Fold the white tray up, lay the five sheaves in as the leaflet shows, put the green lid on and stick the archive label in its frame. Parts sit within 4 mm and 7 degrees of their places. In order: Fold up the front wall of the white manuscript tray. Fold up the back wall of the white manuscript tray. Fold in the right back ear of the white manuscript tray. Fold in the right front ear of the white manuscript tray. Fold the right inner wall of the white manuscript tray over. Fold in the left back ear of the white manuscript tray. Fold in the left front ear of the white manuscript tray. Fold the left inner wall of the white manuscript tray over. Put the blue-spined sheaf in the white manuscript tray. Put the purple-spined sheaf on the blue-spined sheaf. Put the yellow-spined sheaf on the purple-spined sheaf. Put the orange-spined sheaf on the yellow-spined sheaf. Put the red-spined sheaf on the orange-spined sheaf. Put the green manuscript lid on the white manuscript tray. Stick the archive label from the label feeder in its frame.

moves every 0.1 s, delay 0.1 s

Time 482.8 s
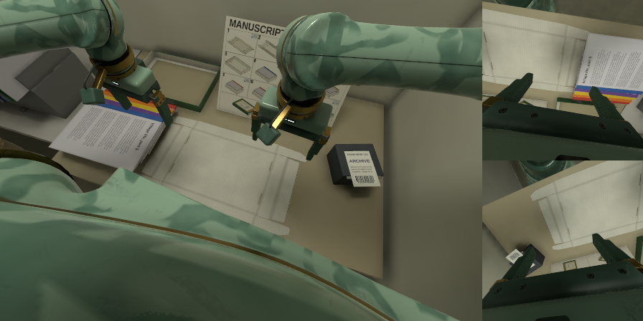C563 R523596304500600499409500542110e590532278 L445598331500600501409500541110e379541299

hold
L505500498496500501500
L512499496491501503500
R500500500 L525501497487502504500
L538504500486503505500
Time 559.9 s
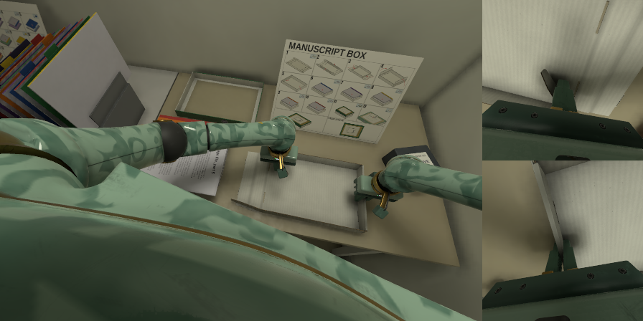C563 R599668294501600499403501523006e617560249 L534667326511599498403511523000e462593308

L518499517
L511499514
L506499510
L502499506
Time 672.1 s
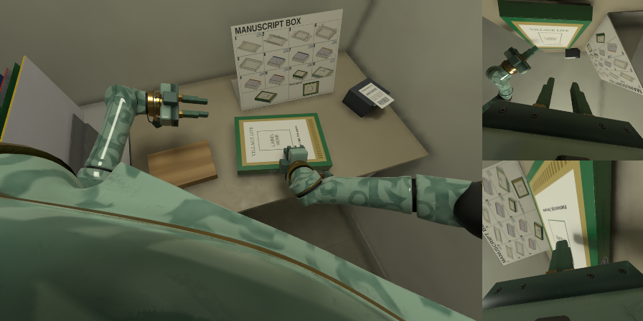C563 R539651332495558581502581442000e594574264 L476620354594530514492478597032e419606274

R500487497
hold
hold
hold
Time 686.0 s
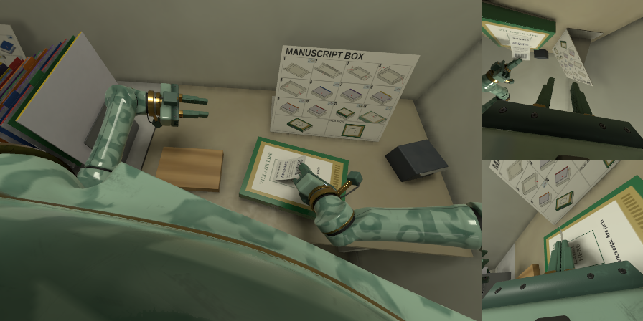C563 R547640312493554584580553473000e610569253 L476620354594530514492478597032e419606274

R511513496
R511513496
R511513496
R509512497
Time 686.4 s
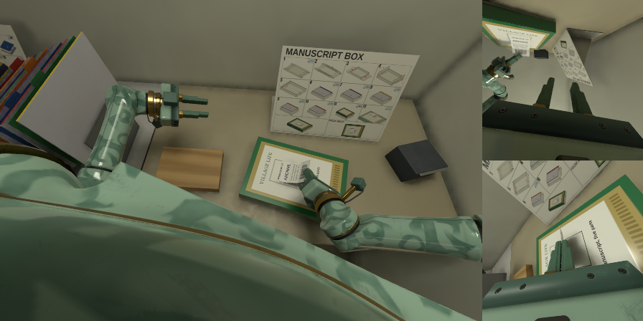C563 R552645310493554584580553473000e612572248 L476620354594530514492478597032e419606274

R506510498
R505509498
R505508498e501505493
R504505498
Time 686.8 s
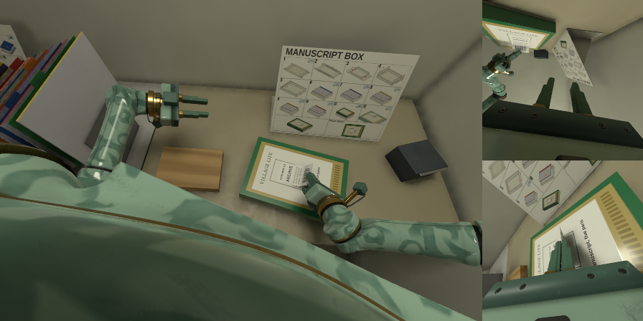C563 R555650309493554584580553473000e612574246 L476620354594530514492478597032e419606274

hold
hold
hold
R501499499500500500532
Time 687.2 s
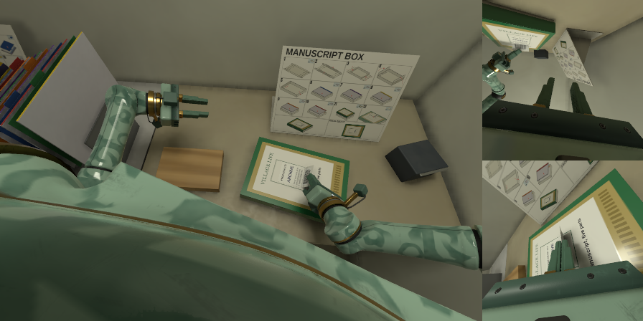C563 R555652309492554584580553473000e612575244 L476620354594530514492478597032e419606273

hold
hold
hold
R504499499
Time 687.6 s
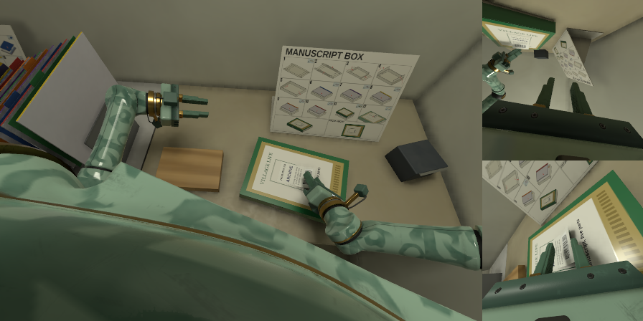C563 R556652309492554584580553473032e612575244 L476620354594530514492478597032e419606274

R513497496
R518493494
R516488495e514492485
R510481496e514491485
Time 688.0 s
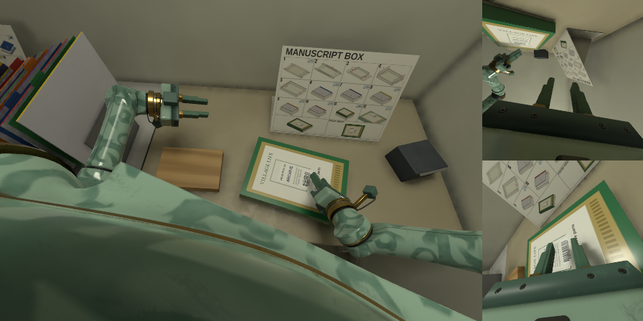C563 R561650307492554584580553473032e615572241 L476620354594530514492478597032e419606274

R505474498
R496480502495500499500
R485496507485500498500
R478509509476500498468
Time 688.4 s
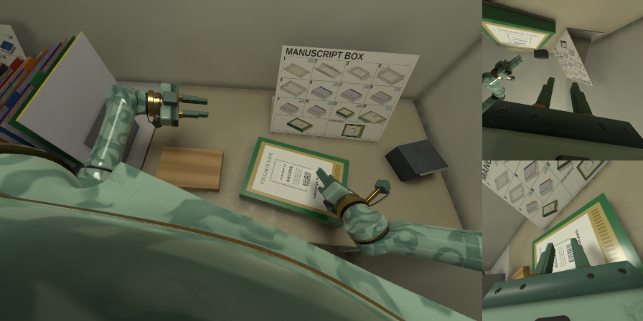C563 R561642307493559580581551470032e620567239 L476620354594530514492478597032e419606274

R475513509473500497500
R475512508473499497500e470473553
R475511506472499497500
R478511506472500497500e461475545
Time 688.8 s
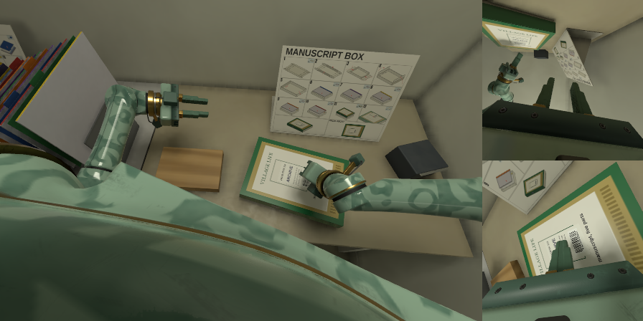C563 R551647311495585553583533455000e611559258 L476620354594530514492478597032e419606273

R477510506472501497500e459487536
R477509506473501497500e457494530
R477509505473500497500
R481511504478500498500
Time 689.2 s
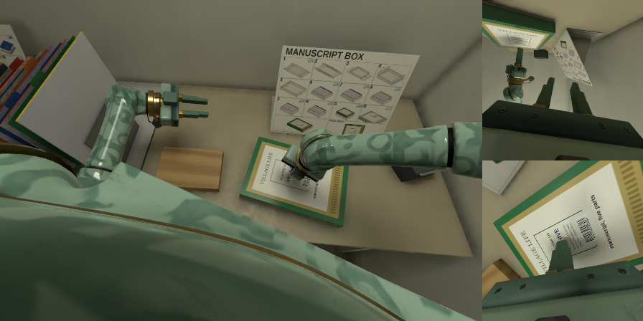C563 R542652314499599516583509446000e594553274 L476620354594530514492478597032e419606273

R488516501488500500500
R496519499
R500517499499500500500
R500511499
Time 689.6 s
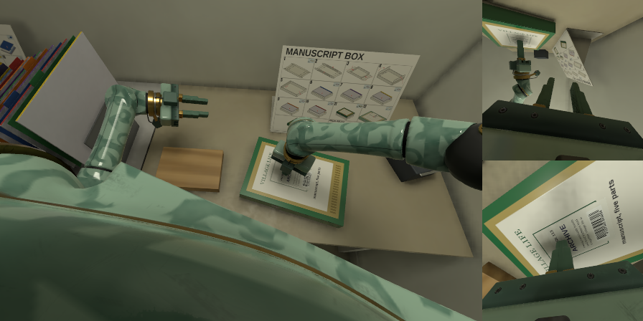C563 R538658315500600500584500445000e582558278 L476620354594530514492478597032e419606273

hold
hold
hold
hold
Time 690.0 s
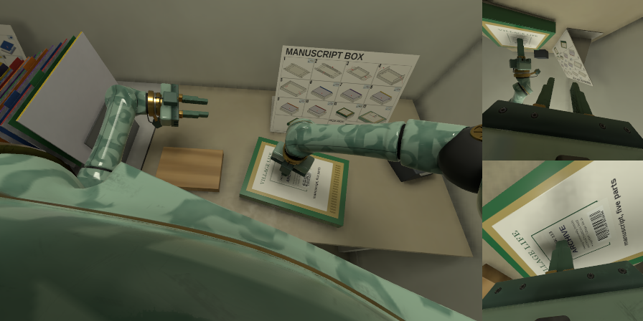C563 R538659315500600500584500445000e581560278 L476620354594530514492478597032e419606274

hold
hold
R500497499
R503491498
R518491495
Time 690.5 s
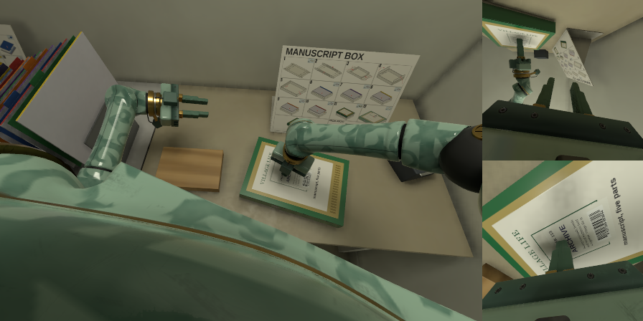C563 R538658315500600500584500445000e581559278 L476620354594530514492478597032e419606273

R531496490
R524505492e517498493
R510511497e503504497
hold
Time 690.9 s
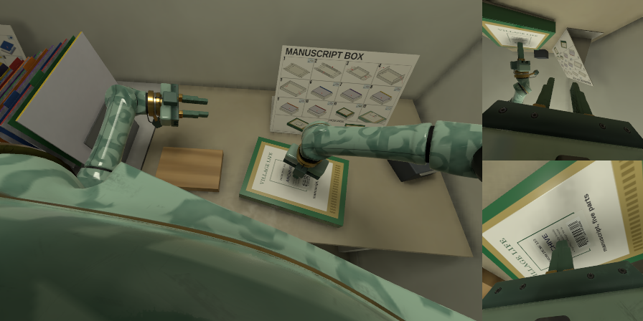C563 R546658312500600500583500445000e589557275 L476620354594530514492478597032e418606274

hold
R500496500
R503491499
R517491495
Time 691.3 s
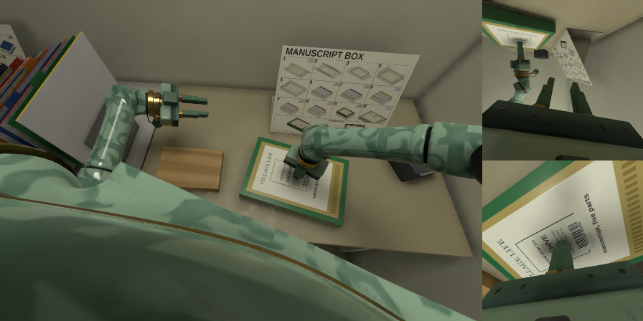C563 R547658312500600500584500445000e589557275 L476620354594530514492478597032e419606273

R530497490
R524506491
R510511496
R501508500
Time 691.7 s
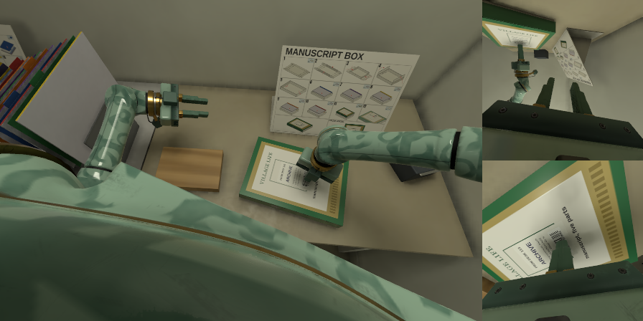C563 R556658309500600500584500445000e596555272 L476620354594530514492478597032e418606274

hold
R499496500
R499488500
R500475500
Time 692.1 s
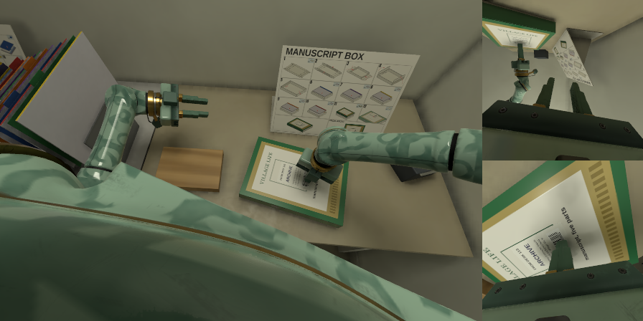C563 R556658309500600500584500445000e596556271 L476620354594530514492478597032e419606273

R499465499500500500540e509472501
R500460499500500500540e509468501
R500460499500500500540
R500461499500500500532
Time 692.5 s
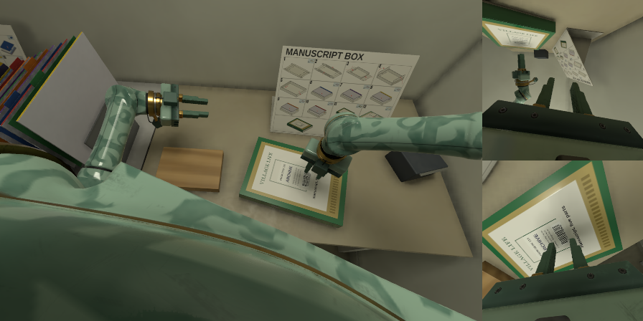C563 R556644309500600501583500445040e600546272 L476620354594530514492478597032e419606274

R500464500
R500477499499500500500
hold
hold
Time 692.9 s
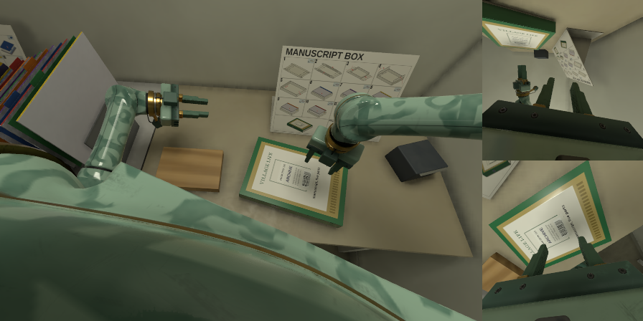C563 R556632309500600501583500445060e603536271 L476620354594530514492478597032e419606274

hold
hold
R499499500
hold
hold
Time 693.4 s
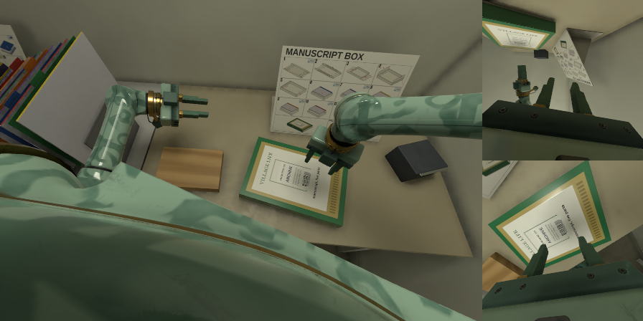C563 R556632309500600500583500445060e603536271 L476620354594530514492478597032e419606274

hold
hold
hold
hold
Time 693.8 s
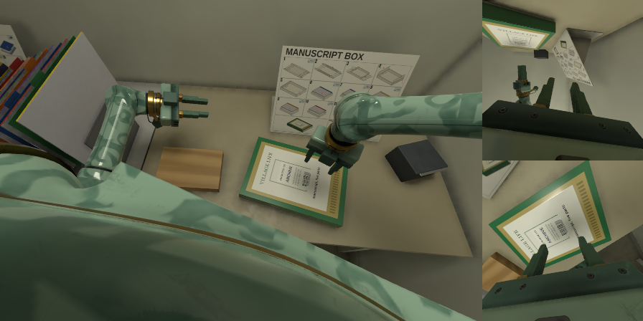C563 R556632309500600500583500445060e603536271 L476620354594530514492478597032e419606273

hold
hold
hold
hold
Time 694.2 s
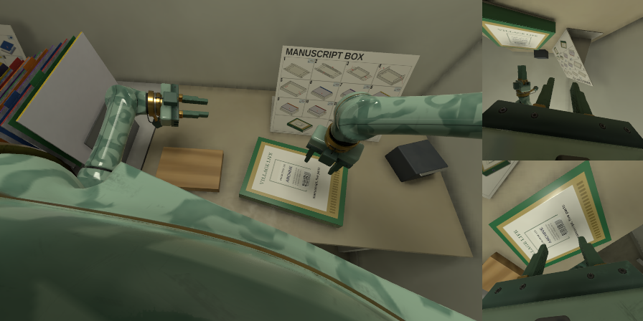C563 R556632309500600500583500445060e603536271 L476620354594530514492478597032e419606273

done
